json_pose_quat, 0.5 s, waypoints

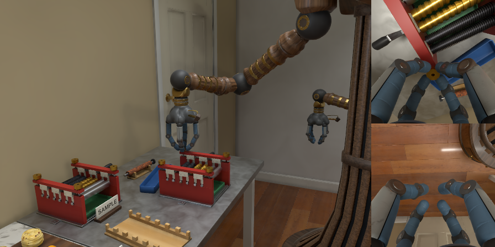R 421 -357 725, 0 -1 -100, 32 95 -1, 31, tips 0 -25 178, 26 0 179, 0 26 178, -26 0 179. L 376 671 907, 0 0 -100, -73 69 0, 20, tips 0 20 178, 20 1 179, 0 -20 178, -20 1 178. Base. Camera -685 1362 1309, 81 -54 -23, -56 -83 -3
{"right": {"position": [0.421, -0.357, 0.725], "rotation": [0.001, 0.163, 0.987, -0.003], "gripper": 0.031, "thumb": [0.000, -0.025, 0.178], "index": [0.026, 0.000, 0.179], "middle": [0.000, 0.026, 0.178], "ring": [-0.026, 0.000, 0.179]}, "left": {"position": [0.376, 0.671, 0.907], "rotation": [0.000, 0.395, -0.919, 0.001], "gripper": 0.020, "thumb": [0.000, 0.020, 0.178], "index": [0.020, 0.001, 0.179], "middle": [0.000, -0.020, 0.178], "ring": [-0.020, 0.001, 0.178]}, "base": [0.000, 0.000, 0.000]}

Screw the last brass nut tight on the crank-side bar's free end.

{"right": {"thumb": [0.000, -0.026, 0.178], "index": [0.027, 0.000, 0.179], "middle": [0.000, 0.025, 0.178]}, "left": {"position": [0.377, 0.671, 0.908], "rotation": [0.000, 0.737, -0.676, 0.002], "gripper": 0.027, "thumb": [0.000, 0.024, 0.178], "index": [0.024, 0.000, 0.178], "middle": [0.000, -0.024, 0.178], "ring": [-0.024, 0.001, 0.178]}}
